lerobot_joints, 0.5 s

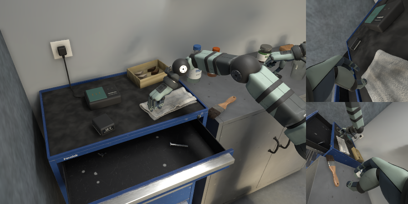R joints 108 45 111 130 67 8 -44, 437 -38 268, 23 22 -95, 67 67 32, 18, tips 13 18 104, 13 61 106, 5 37 63, -8 34 55. L joints 121 11 7 54 69 -33 26, 581 451 168, -1 7 -100, 0 -100 -7, 16, tips 13 -19 104, 13 -60 106, 5 -37 63, -8 -34 56. Torso joints 701. Camera -87 864 806, 68 -41 -61, -51 -86 0
{"right_j1.pos": 107.9, "right_j2.pos": 45.3, "right_j3.pos": 110.7, "right_j4.pos": 129.6, "right_j5.pos": 67.0, "right_j6.pos": 7.9, "right_j7.pos": -44.2, "right_grip.pos": 23, "right_thumb_x.pos": 12.8, "right_thumb_y.pos": 17.8, "right_thumb_z.pos": 104.4, "right_index_x.pos": 12.7, "right_index_y.pos": 60.6, "right_index_z.pos": 105.5, "right_middle_x.pos": 5.4, "right_middle_y.pos": 36.6, "right_middle_z.pos": 62.6, "right_ring_x.pos": -8.1, "right_ring_y.pos": 33.7, "right_ring_z.pos": 55.5, "left_j1.pos": 121.1, "left_j2.pos": 11.1, "left_j3.pos": 6.9, "left_j4.pos": 54.2, "left_j5.pos": 69.4, "left_j6.pos": -32.5, "left_j7.pos": 25.7, "left_grip.pos": 20, "left_thumb_x.pos": 12.5, "left_thumb_y.pos": -19.1, "left_thumb_z.pos": 104.1, "left_index_x.pos": 12.6, "left_index_y.pos": -59.6, "left_index_z.pos": 105.6, "left_middle_x.pos": 5.1, "left_middle_y.pos": -36.6, "left_middle_z.pos": 62.7, "left_ring_x.pos": -8.4, "left_ring_y.pos": -34.0, "left_ring_z.pos": 55.8, "t1.pos": 701.1}

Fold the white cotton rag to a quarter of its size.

{"right_j1.pos": 107.9, "right_j2.pos": 45.2, "right_j3.pos": 110.7, "right_j4.pos": 129.6, "right_j5.pos": 67.0, "right_j6.pos": 7.9, "right_j7.pos": -44.2, "right_grip.pos": 23, "right_thumb_x.pos": 13.0, "right_thumb_y.pos": 17.6, "right_thumb_z.pos": 104.4, "right_index_x.pos": 12.5, "right_index_y.pos": 60.7, "right_index_z.pos": 105.5, "right_middle_x.pos": 5.4, "right_middle_y.pos": 36.6, "right_middle_z.pos": 61.9, "right_ring_x.pos": -8.1, "right_ring_y.pos": 33.7, "right_ring_z.pos": 55.6, "left_j1.pos": 118.9, "left_j2.pos": 10.8, "left_j3.pos": 7.7, "left_j4.pos": 56.1, "left_j5.pos": 68.9, "left_j6.pos": -28.1, "left_j7.pos": 29.5, "left_grip.pos": 20, "left_thumb_x.pos": 12.5, "left_thumb_y.pos": -18.7, "left_thumb_z.pos": 104.3, "left_index_x.pos": 12.8, "left_index_y.pos": -59.8, "left_index_z.pos": 105.3, "left_middle_x.pos": 4.8, "left_middle_y.pos": -36.7, "left_middle_z.pos": 62.8, "left_ring_x.pos": -8.4, "left_ring_y.pos": -34.0, "left_ring_z.pos": 55.9, "t1.pos": 701.1}
